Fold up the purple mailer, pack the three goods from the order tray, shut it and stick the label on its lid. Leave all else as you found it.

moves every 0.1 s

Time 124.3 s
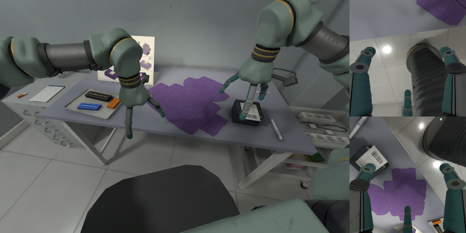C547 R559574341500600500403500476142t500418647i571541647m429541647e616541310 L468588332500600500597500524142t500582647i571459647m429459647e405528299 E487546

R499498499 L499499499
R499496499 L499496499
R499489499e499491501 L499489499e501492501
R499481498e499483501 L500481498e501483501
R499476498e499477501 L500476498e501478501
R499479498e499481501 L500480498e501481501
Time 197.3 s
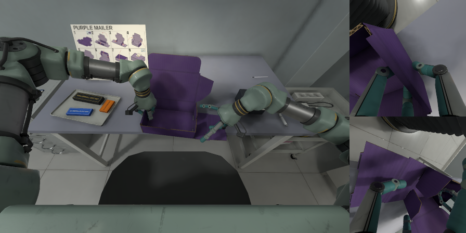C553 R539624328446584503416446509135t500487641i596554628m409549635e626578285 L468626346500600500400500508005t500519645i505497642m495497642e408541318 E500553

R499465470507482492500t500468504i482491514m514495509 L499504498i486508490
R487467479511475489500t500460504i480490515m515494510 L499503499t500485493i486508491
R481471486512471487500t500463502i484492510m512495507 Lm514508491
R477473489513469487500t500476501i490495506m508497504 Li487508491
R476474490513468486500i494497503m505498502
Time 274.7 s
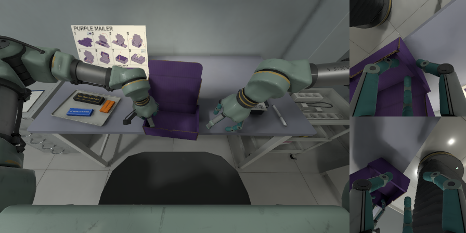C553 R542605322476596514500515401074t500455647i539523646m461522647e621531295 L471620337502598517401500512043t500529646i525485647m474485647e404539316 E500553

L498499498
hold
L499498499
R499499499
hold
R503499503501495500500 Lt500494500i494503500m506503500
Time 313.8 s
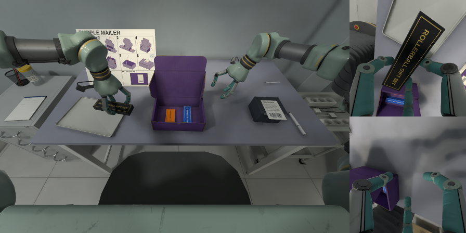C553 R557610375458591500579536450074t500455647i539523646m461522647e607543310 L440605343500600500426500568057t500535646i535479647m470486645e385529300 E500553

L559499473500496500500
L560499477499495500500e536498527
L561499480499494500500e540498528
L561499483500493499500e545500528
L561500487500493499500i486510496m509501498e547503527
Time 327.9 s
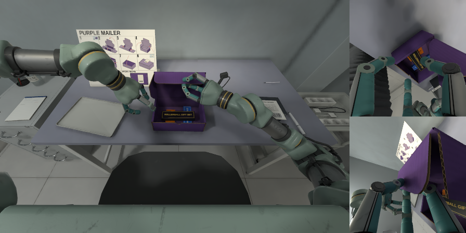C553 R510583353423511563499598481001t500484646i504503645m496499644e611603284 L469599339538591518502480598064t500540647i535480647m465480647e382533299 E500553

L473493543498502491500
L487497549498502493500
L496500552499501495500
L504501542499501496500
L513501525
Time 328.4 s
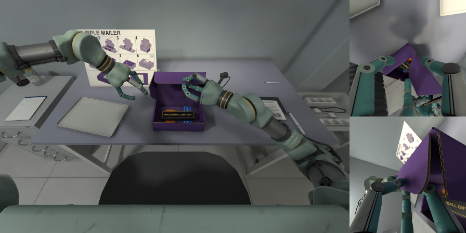C553 R510583352423511563499598481001t500484646i504503645m496499644e611603283 L460597360550585514502483599064t500540647i535480647m465480647e383539301 E500553

L519499508
L521498500
L518498498
L517499498
L514499499m500500499
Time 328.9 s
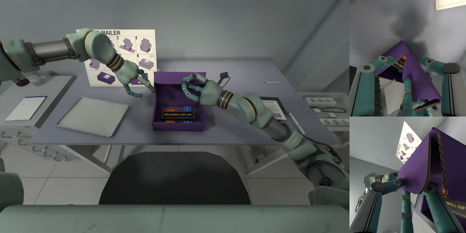C553 R510583352423511563499598481001t500484646i504503645m496499644e611603283 L468597362551585514502483599064t500540647i535480647m465480647e388539305 E500553

L512499499
L508499499
Lm499499500
L500499499
L496499499e499498499
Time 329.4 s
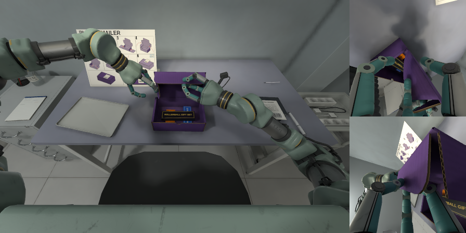C553 R510583352423511563499598481001t500484646i504503645m496499644e611603283 L471597362551585514502483599063t500540647i535480647m466481646e389539307 E500553

L492499499m498499501
L488499499m499500501
L487499499
L486499499
L485499500
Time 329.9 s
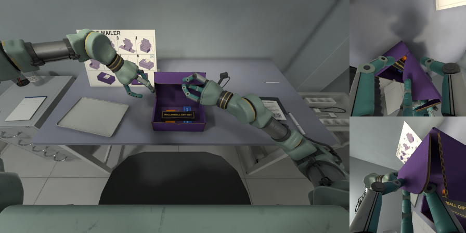C553 R510583352423511563499598481001t500484646i504503645m496499644e611603283 L466598362551585514502483599064t500540647i535480647m465480647e387539305 E500553

L483499500
L485499500
hold
hold
hold
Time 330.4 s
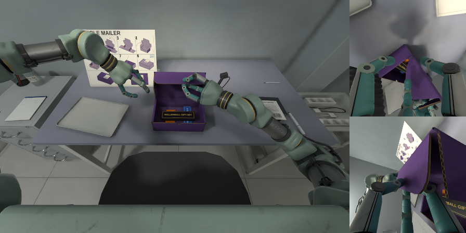C553 R510583352423511563499598481001t500484646i504503645m496499644e611603283 L461598362551585514502483599064t500540647i535480647m465480647e384539303 E500553

hold
hold
hold
L501499499
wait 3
L498479499
L497459499
L498441499501499502500
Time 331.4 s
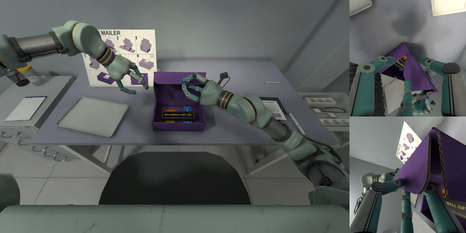C553 R510583352423511563499598481001t500484646i504503645m496499644e611603283 L461590362551585514502483599064t500540647i535480647m465480647e384537302 E500553

L505441496500498506500
L522449493501497515500
L539459489500496523500e555440519
L553469487501495530500
L558475487501494532500
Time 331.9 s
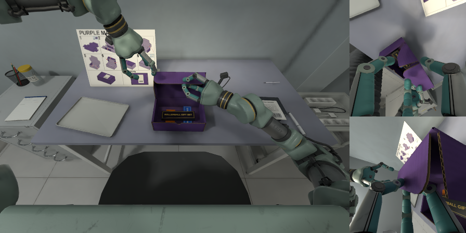C553 R510583352423511563499598481001t500484646i504503645m496499644e611603283 L473571359524596516502483599064t500540647i535480647m465480647e399515306 E500553

L556486491501495528500
L550498495501496521500
L541511500
L532517503500499505500
L519515503
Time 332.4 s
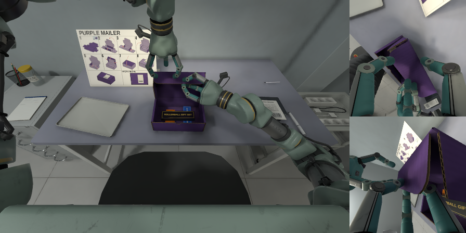C553 R509583352423511563499598481001t500484646i504503645m496499644e611603284 L491573358500599517501483599064t500540647i535480647m465480647e430504313 E500553

hold
hold
L499499499
hold
hold
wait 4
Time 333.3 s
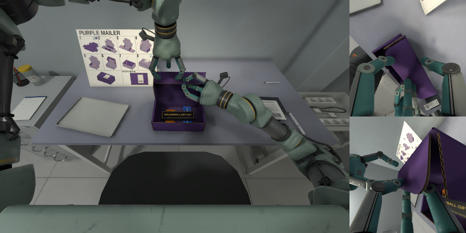C553 R509583352423511563499598481001t500484646i504503645m496499644e611603284 L493574359500599517501483599064t500540647i535480647m465480647e432505314 E500553

R499499499500500500500
hold
hold
L498499499
hold
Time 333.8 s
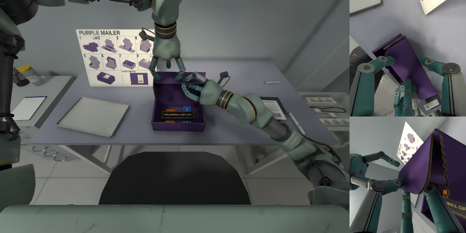C553 R509582352423510563499598482000t500485646i504503645m496499644e611603283 L493574359500599517501483599064t500540647i535480647m465480647e432505314 E500553

Rt500521488i477486480m524490481 L499499500
R500503500498500499500t500509494i491494490m509498491 L499502503
R500505500t500486500i518509500m482513501 L500506505
R500506499t500477501i529516502m466521503 L499509507
R501505495498500500500t500476502i534518503m468520504 L500509507
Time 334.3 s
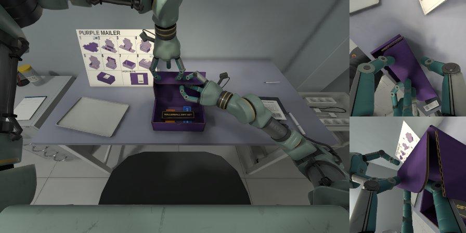C553 R509584352423512562500598481038t500469646i522512646m477512646e611603283 L493576361500599517501483599064t500540647i535480647m466480647e433506315 E500553

R505503483t500479501i525514502m475515502
R510503472t500489500e509510476 L499504501
R516505463499500499500i505503500e516507468 L498501499501500500500m499500500
R522506464497498496500t500499500e526492470
R534510474492495488500m500501500e545455481
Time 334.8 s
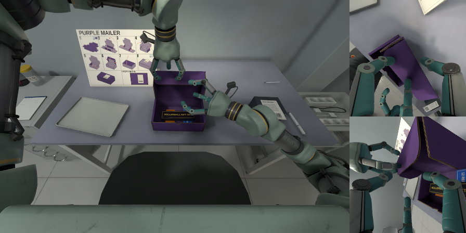C553 R516586340423515561502598478076t500454647i540522647m460522647e616605274 L493577361501598517501483598064t500540647i534480647m465480646e432508316 E500553

R545513487486491480500e554424492 Li500501500
R555515496481489475500i499500500m501500500e550410498 L499501500
R558515501479488473500e535422500 Li501501500
R556517505479488473500
R549520511479488474500
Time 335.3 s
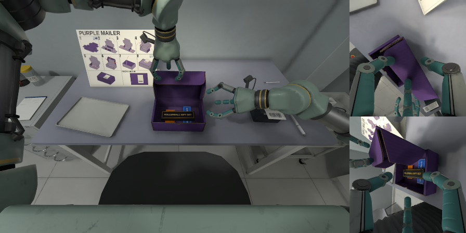C553 R539595339428557540541581457075t500455647i539523647m461522647e634575271 L493577362500598517501483598064t500540647i535480646m466480646e432508316 E500553

R538526524481488477500
R526531537483490480500
R517534547486491482500
R512536551488492483500
R510536552489493483500
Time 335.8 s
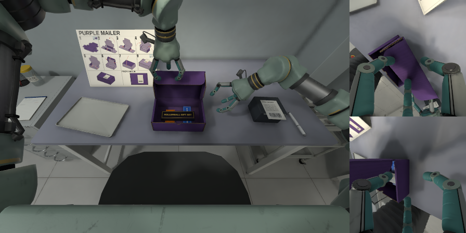C553 R550610356444582513567554449075t500455647i539523647m461522647e625571289 L492577361501598517501483598064t500540647i535480646m465480646e432508315 E500553

R507535550490494484500
R496532542491495487500
R483528531493496490500
R468522517 Lm499499501
R462515506
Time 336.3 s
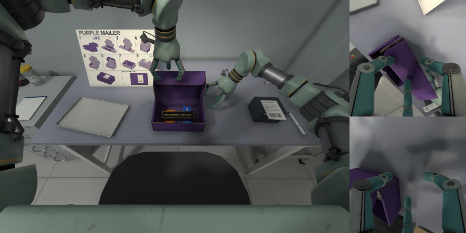C553 R546623370457590500577537449075t500455647i539523647m461522647e606569308 L493577361501598517501483598064t500540647i535480646m465480646e432508315 E500553

R471508499 Li501500501
R485503498
Li500499500
hold
hold
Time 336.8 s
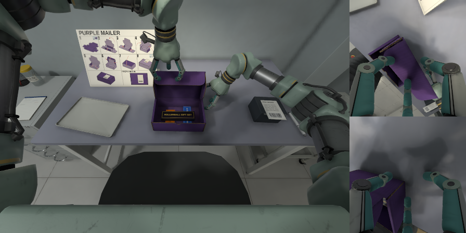C553 R540625370457590501577537449075t500455647i539523647m461522647e603571310 L493577361500598517501483598064t500540647i535480647m465480647e432508315 E500553

R497498492 L506498497
R494498486 L513495496
R492499481 L524495495m499500500
R493499481 L531496496
R496499486 L536498497i500501500
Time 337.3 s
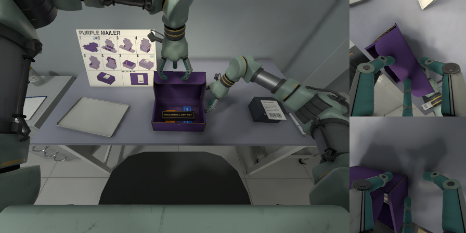C553 R538625364457590501577537449075t500455647i539523647m461522647e605572308 L501576360500598517501483598064t500540647i535479647m467480646e438507316 E500553

L537499498i499501500
L536501496m497500501
L533503492502500500500
L526508484504501500500
L517513477506500499500m496499501
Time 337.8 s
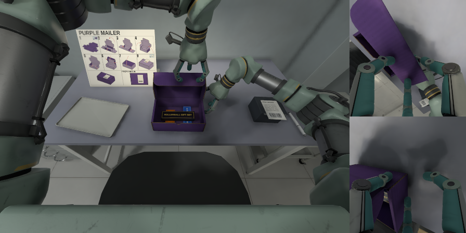C553 R538625363457590501577537448075t500455647i539523647m461522647e606573307 L514577358500598520502480598062t500540647i535480647m467481646e451508316 E500553

L509518473507500499500m495499501
L504521471506500499500
L501522472506500500500m495498501
L500523472505500500500
R499499499 L499523472506500500500i500499500
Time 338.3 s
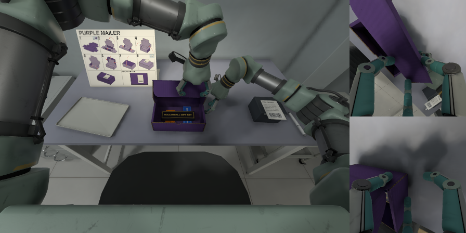C553 R538625364457590501577537449075t500455647i539523647m461522647e606573307 L516586347501596529502471596066t500541647i534480646m463480647e450508316 E500553

L499523473505500500500
L498516481m500499500
L499509489m501500499
Lt500498499
Lt500496499i497503500m504502499
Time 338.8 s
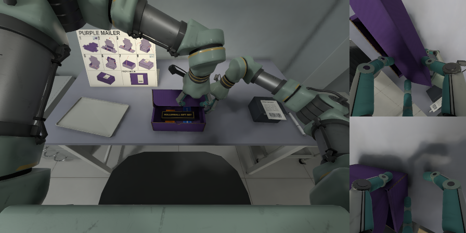C553 R538625364457590501577537449075t500455647i539523647m461522647e606573307 L516591341501595532502468595067t500541647i535479646m463479647e451509317 E500553

Lt500493498i492506498m508505498
R499498499 L499501498t500490498i488508497m513507497
R498498498 L498509494502500500500t500490498i488508497m511507497
L498519488504500500500i493505499m506504499
L498526485505500500500t500495500i499503501m501502501
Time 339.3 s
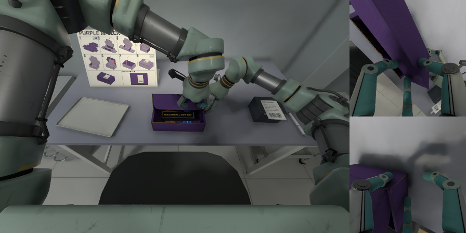C553 R537625363457590501577537449075t500455647i539523647m461522647e606573307 L516593339500594534502466594047t500535645i524483644m474484644e452509317 E500553

L498529486504500499500t500498501i502501501m497500502
R499499499 L498529492t500501501i504501501m496499501
Rt500501500 L498528497i504500501m495499501
L498527499t500501501i505501501
L498524499m496500501
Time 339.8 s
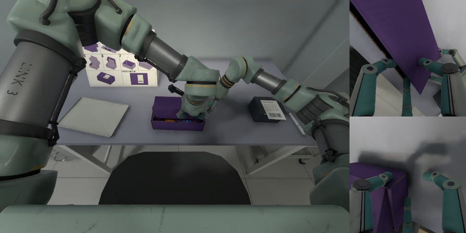C553 R537625364457590501577537448075t500454647i539523647m461522647e606573307 L516606336501593537502463593054t500535646i528480646m471480646e454516320 E500553

L499517498t500501500i503502500
Lt500501500i503502500m497502500
Rt500502500
Rt500502499
Lt500501501m498503500
Rt500502499 L498500500499500500500
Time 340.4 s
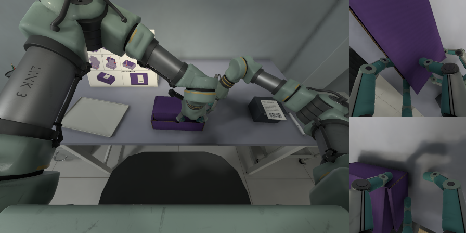C553 R537625364457590501577537448075t500454646i539523647m461522647e606573307 L516609335501593537502463593058t500536646i530479647m469478646e456519321 E500553

L497499496492501501500
Rt500503500 L496498491485502501500
L495500486480502501500
L495504483480501500500t500499500
Rt500501500 L496511484483501500500t500501500i502500500m499501500e495515505
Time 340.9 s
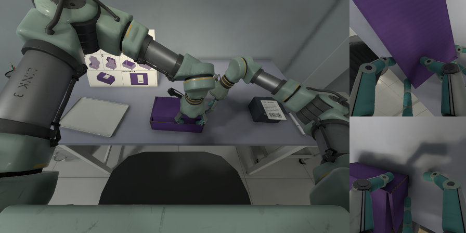C553 R537625363457590501577537448073t500457646i539523647m461522647e606573307 L515610330501599517504483598060t500539647i532482647m467480647e451521322 E500553

Rt500499500 L498516487488500500500e499517505
Rt500498500 L499514492493500501500i502499500
Li502499500m499500500
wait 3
Lt500498499
L499499499500500500500
hold
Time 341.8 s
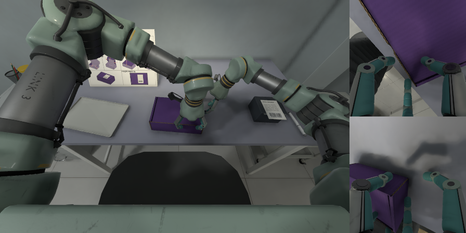C553 R537625363457590501577537449074t500455646i539523647m461522647e606573307 L515614328500600509504491600063t500540646i534480647m466480647e451525323 E500553

hold
Lt500499500
hold
Lt500500501
R499498498
R498498498 L499499498t500501500
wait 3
R509495497500504499500t500501500i498499500m502499500 L497485499499498498500t500499500i499501500m501501500
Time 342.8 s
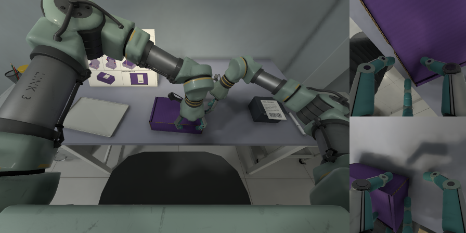C553 R537625363457590501577537449074t500455646i539523647m461522647e606573307 L515614327500600509504491600063t500540646i534480647m466480647e451525323 E500553

R519490496500508499500t500510500i491495500m509495500 L495472499498494496500t500491500i491505500m509505500
R531481496500508499500t500512500i490494500m511494500 L490465498497486491500t500489500i490506500m510506500
R535472497501505500500t500512500i489494500m511494500 L486470496495478487500t500489500i490506500m510506500
R535465493502502502500t500502500i498499499m502499499 L483477496493472484500t500489500i490506500m511506500
R531461485504500504500t500507498i490495497m509495497 L481481497492470483500t500489500i490506500m510506500
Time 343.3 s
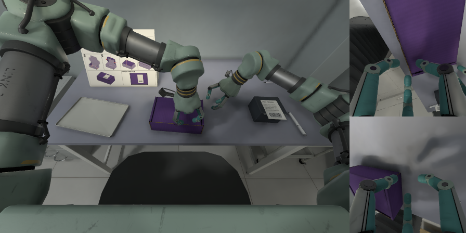C553 R549617362458590505573537443050t500467646i529517647m471516647e614568302 L511603327512599505481497598038t500527646i523487647m477487647e437522322 E500553

R524459472507500507500t500503500i497498500m503498500 L481482497492470482500t500489500i490506500m510506500
R517457462510500509500i497498501 L482482496492470482500t500497499i495503498m505503498
R512457455512501511500i501500501m499501501 L482482495492470482500t500490496i486508493m514508493
R509458453512500512500t500508498i489493496m511494496 L482483495492470482500t500499500i498501499m502501499
R509458453512500513500t500502500i499499500m501499500 L482483495492470482500t500491497i489506495m511506495
